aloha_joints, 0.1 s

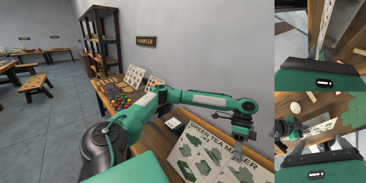R joints 110 11 -89 82 -71 97 -108, 576 40 1202, 0 0 -100, 0 -100 0, 110. L joints 82 38 -80 88 118 -89 157, 578 126 1031, -38 -43 -82, 86 17 -48, 28. Torso joints 661. Base. Head 66 30. Camera 93 85 1477, 34 80 -50, 92 -40 0
[1.432, 0.660, -1.402, 1.532, 2.056, -1.557, 2.733, 0.25, 1.922, 0.187, -1.551, 1.426, -1.241, 1.702, -1.877, 1.00, 0.661, 0.000, 0.000, 0.000, 1.160, 0.518]

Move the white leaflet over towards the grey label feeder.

[1.431, 0.661, -1.401, 1.532, 2.056, -1.558, 2.732, 0.00, 1.922, 0.187, -1.551, 1.426, -1.241, 1.702, -1.877, 1.00, 0.661, 0.000, 0.000, 0.000, 1.160, 0.518]
